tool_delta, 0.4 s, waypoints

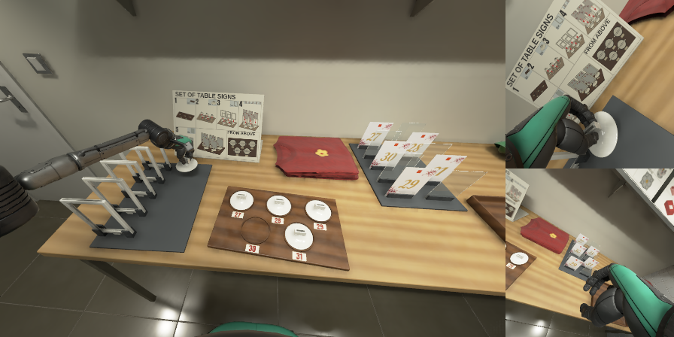R 487 112 104, 0 100 1, 29 -1 96, 22, tips 15 28 124, 24 65 125, 6 65 125, -10 40 66, -21 39 59. L -275 476 564, -17 98 6, -33 0 -94, 9, tips 15 -34 124, 24 -58 125, 7 -58 125, -10 -41 57, -22 -41 52. Base. Head 4 41. Camera 566, 0 68 73, 100 0 0

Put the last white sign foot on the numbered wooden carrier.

R500501501500500500501t500500500i500500500m500500500r500500500l501500499 L588543484499501502491t502483494i498509497m499507497r499498498l500500499 B500500499
